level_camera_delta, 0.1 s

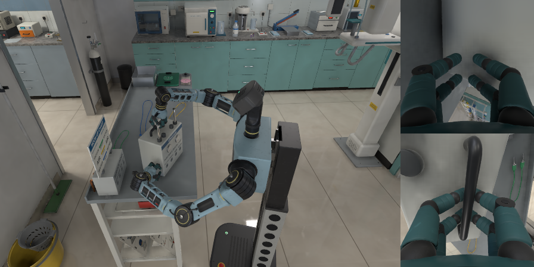R -252 817 1168, -24 97 8, -93 -25 26, 0, tips 19 -3 127, 19 6 130, -19 2 128, -19 -6 130. L -255 1009 1007, 24 47 85, 12 -88 45, 15, tips 18 15 131, 19 -16 131, -19 -16 131, -19 9 129. Base. Camera 1928, 0 60 80, 100 1 0

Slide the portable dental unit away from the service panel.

R513487514500499501500t500516490i500466474m500471478r500533475 L518499531500501501518t500518504i500500500m500500500r500541505 B500500500
